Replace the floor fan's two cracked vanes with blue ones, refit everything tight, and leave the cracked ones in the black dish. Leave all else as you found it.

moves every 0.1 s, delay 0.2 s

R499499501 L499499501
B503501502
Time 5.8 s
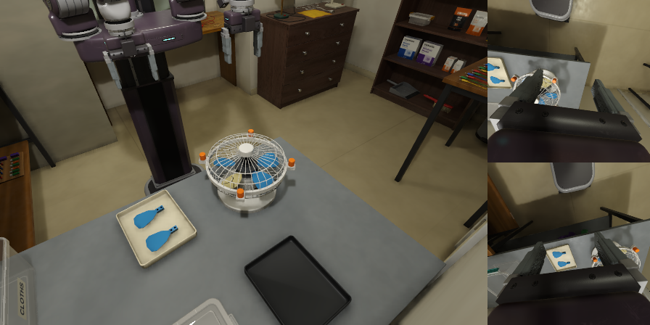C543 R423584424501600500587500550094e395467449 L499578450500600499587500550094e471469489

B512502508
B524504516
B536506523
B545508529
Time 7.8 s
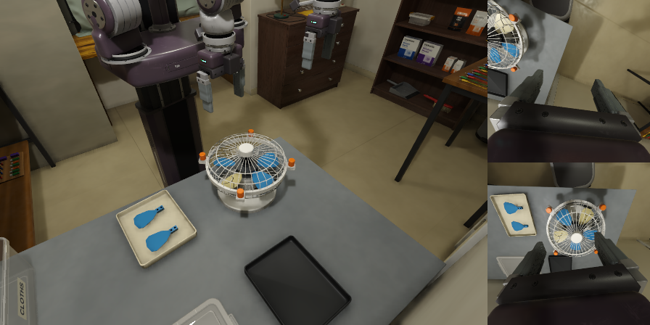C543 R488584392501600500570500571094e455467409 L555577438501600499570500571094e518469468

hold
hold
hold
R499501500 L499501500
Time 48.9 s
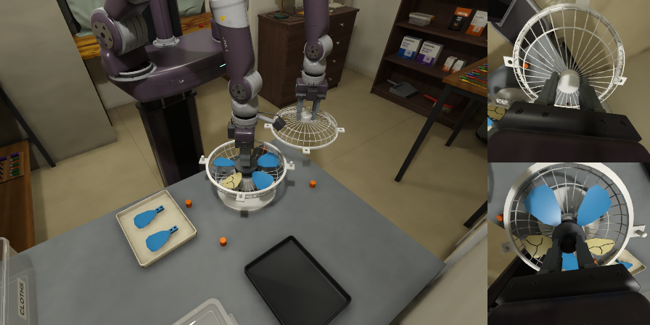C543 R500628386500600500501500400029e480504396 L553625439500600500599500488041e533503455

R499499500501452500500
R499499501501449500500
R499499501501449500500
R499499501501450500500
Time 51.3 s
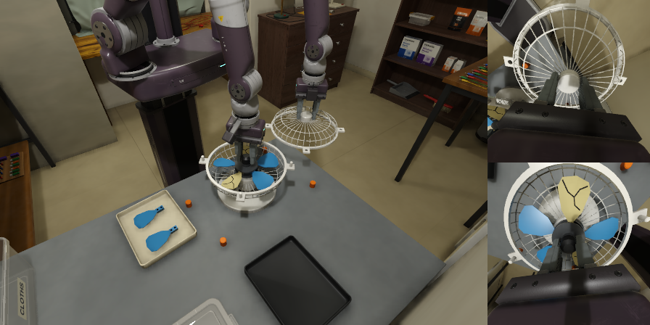C543 R500628386500600501400500509029e479504397 L554625439500600500599500488041e533503455

R498499499500450500500
R498499499500449500500
R499499499500460500500
R499499499500482500500
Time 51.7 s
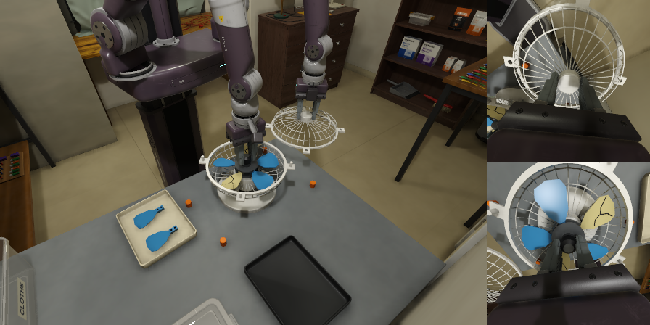C543 R500628386500600500423500436029e479504397 L553625439500600500599500488041e533503455

R499499499500496500500
hold
hold
R499499499500517500510
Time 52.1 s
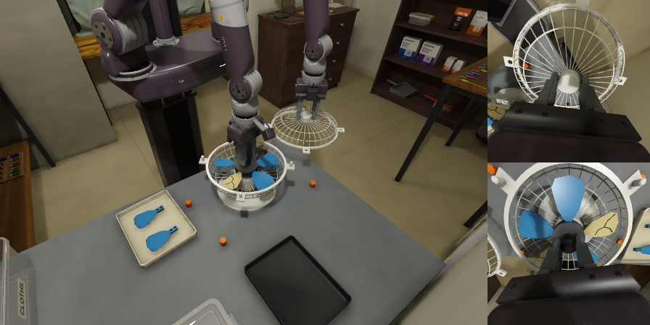C543 R500628386500600500435500424029e479504397 L553625439500600500599500488041e533503455

R499499499500534500508
R499499500500544500500
R499499500499549500500
R499499500499551500500
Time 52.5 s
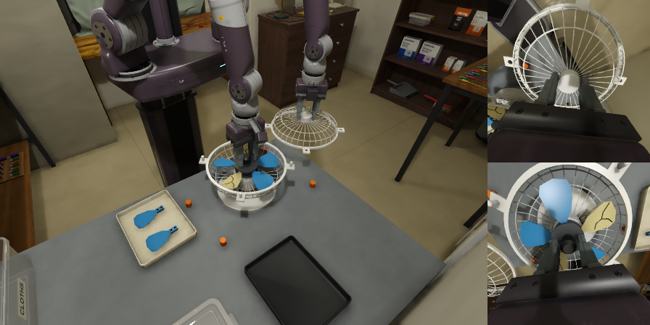C543 R500628386500600501409500458037e479504397 L553625439500600500599500488041e533503455

R499499501500551500500
R499499501500551500500
R499500500500551500500
R499500500500551500500
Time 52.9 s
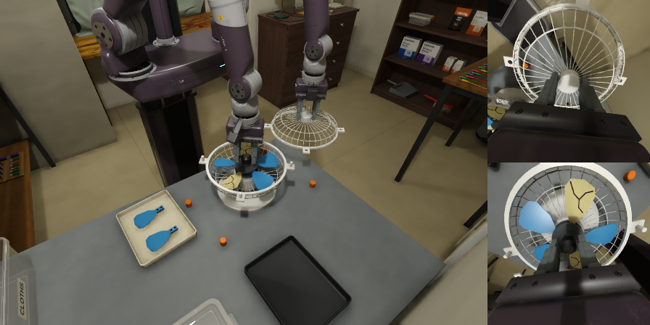C543 R500628386500600500406500535037e479504397 L553625439500600500599500488041e533503455

R499499500500551500500
R499499500500550500500
R498499500500550501500
R499499501500551501500
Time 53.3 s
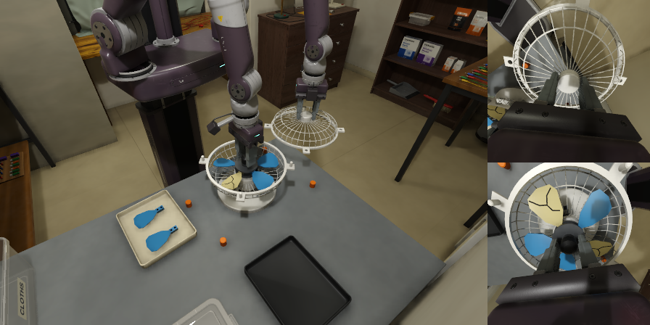C543 R500628386501600500458500591037e479504397 L553625439500600500599500488041e533503455

R499499501499551500500
R499500500499551500500
R499499500500551500500
R499499500500550500500
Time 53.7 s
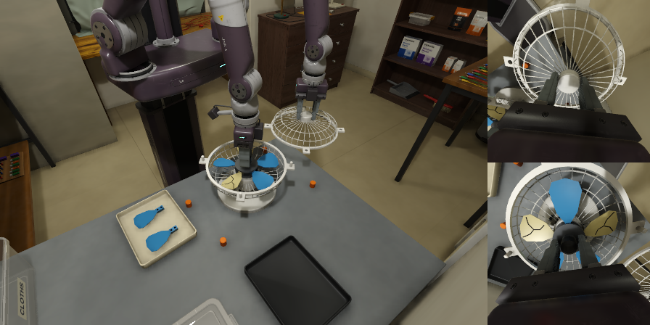C543 R500628386500600500535500594037e479504397 L553625439500600500599500488041e533503455

R499499500500551500500
R498500501500551500500
R498499501499551500500
R499499501499551500500
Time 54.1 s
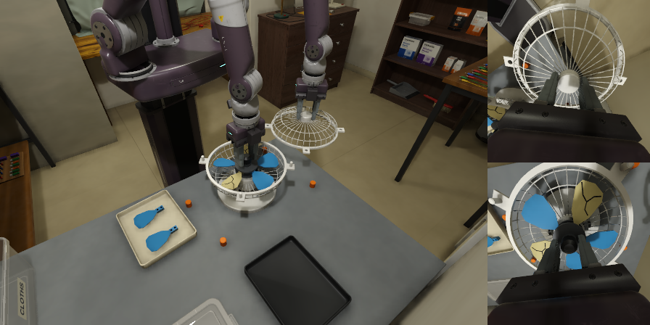C543 R500628386500600500591500542037e479504397 L553625439500600500599500488041e533503455

R499499500500550500500
R499499500500550500500
R499499500499551500500
R499499500499551500500
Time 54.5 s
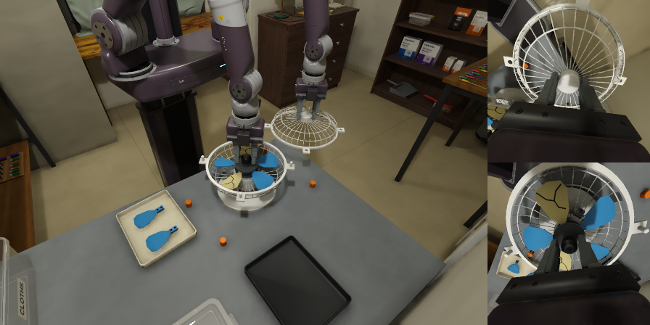C543 R500628386500600500594501466037e478505397 L553625439500600500599500488041e533503455

R499499501500551500500
R499499501500551500500
R499499500499550500500
R499500500499550500500
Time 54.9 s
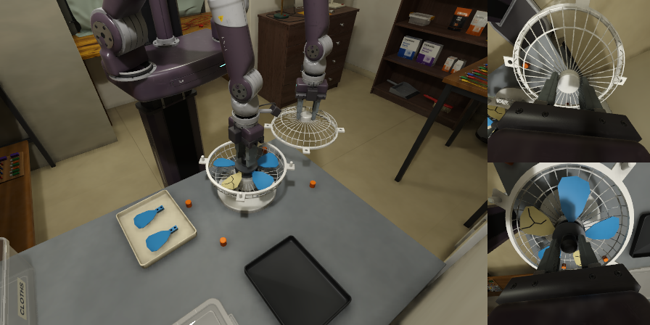C543 R500628386499600500543501410037e478505397 L553625439500600500599500488041e533503455

R499500500499547500500
R499499500500530500500
R499499501500507500463
R499499501500485500500
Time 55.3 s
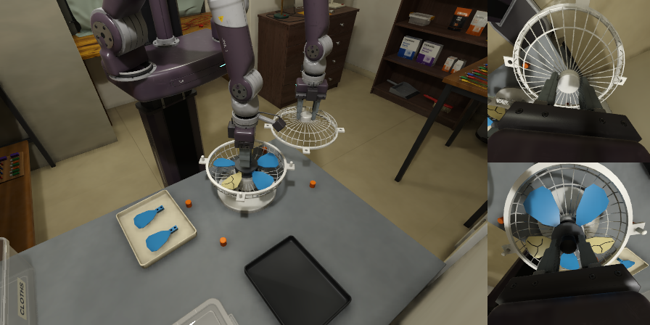C543 R500628386499600500480500402037e478505397 L553625439500600500599500488041e533503455

R499499500500468500500
R499499500500457499500
R499499500501451499500e503499498 Le499500500
R498499500501449500500
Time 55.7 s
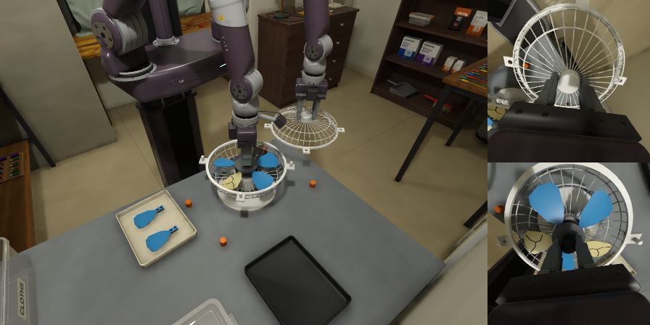C543 R500628386500600500522500402028e478505397 L553625439500600500599500488041e533503455

R498499500500449500500
R498499500500449500500
R498499500501449500500
R498499501501449500500
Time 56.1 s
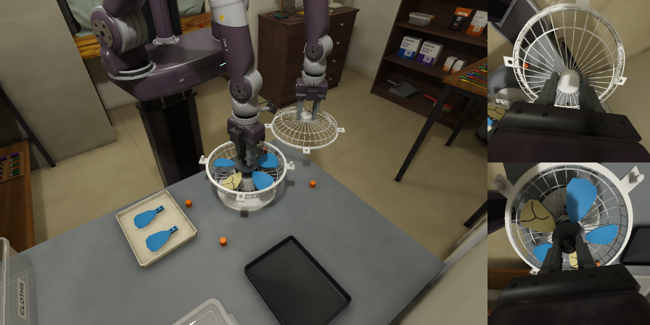C543 R500628386500600500584500446028e479504397 L554625439500600500599500488041e533503455

R498499501500449500500
R498499501500449500500
R498499501500449500500
R498499501500449500500
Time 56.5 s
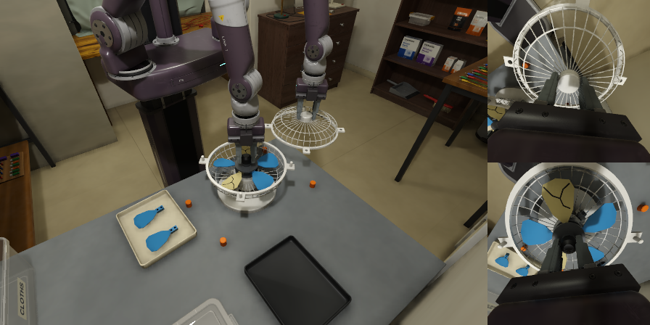C543 R500628386500600500598500521028e479504397 L554625439500600500599500488041e533503455

R498499501501449500500
R498499501501449500500
R498499500500449500500
R498499500500449500500
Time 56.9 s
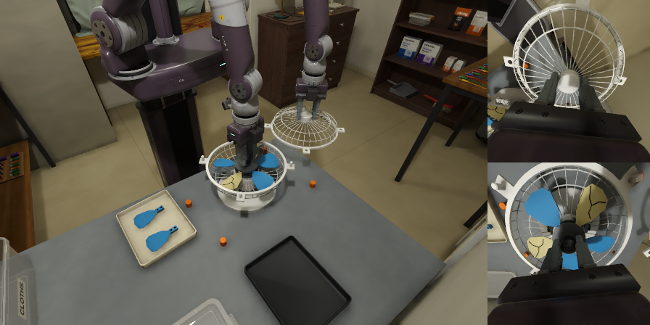C543 R501628386500600500554500584028e479504397 L554625439500600500599500488041e533503455

R498499500501449500500
R497499500501450500500
R497499500501450500500
R497499500501449500500
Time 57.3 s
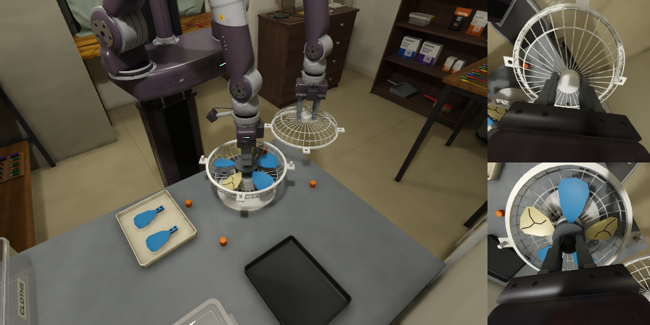C543 R501628386501600500480501598028e478504397 L554625439500600500599500488041e533503455

R498499500501449500500
R498499500500449501500
R498499500500449501500
R498499500501449500500
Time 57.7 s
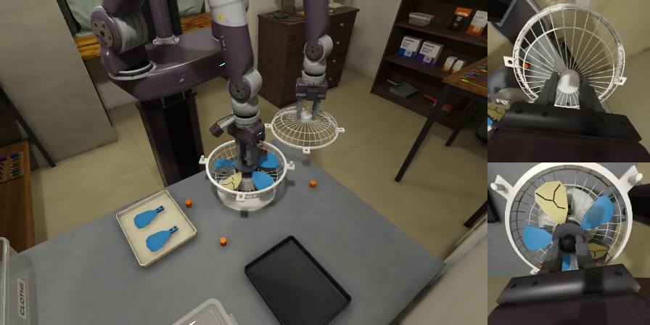C543 R500628386501600500416501555028e478504397 L553625439500600500599500488041e533503455

R498499500501449500500
R498499500500450500500
R498499500500450500500
R498499500500449500500
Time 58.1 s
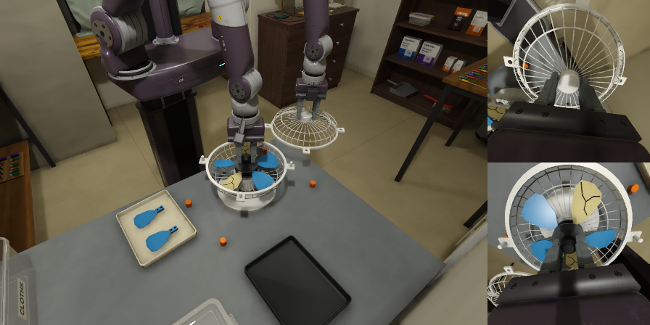C543 R500628386501600500402501480028e478504397 L553625439500600500599500488041e533503455

R498499500500452500500
R498499500500470500500
hold
hold
